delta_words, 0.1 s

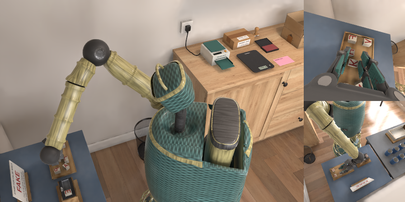R -472 1276 937, -18 80 57, 95 -1 31, 33. Camera 1324, 0 69 72, 100 -1 0

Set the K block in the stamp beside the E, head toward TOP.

R right 0 tipaway 0 close 33
